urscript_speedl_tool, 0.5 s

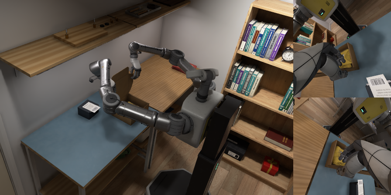R 11 1151 1790, -29 96 0, 58 17 -80, 27, tips 15 28 134, 25 70 135, 6 71 135, -11 67 132. L -163 1151 1532, -10 96 27, -96 -17 23, 25, tips 15 -28 134, 24 -70 135, 6 -68 135, -11 -68 131. Base. Camera 2161, 6 60 80, 99 -10 0

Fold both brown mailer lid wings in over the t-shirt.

speedl(in_tool([0.001, 0.012, -0.003, 0.00, 0.00, 0.00]), a=5) # right
rq_move(228) # right
set_thumb([0.001, 0.009, 0.000]) # right
set_index([0.000, -0.016, 0.000]) # right
set_middle([0.000, -0.016, 0.000]) # right
set_ring([0.000, -0.018, -0.002]) # right
speedl(in_tool([0.002, -0.011, -0.002, 0.00, 0.00, 0.00]), a=5) # left
rq_move(229) # left
set_thumb([0.002, -0.011, 0.000]) # left
set_index([0.000, 0.012, 0.000]) # left
set_middle([0.000, 0.016, 0.000]) # left
set_ring([0.000, 0.016, 0.000]) # left
set_base([0.000, 0.000, 0.000])
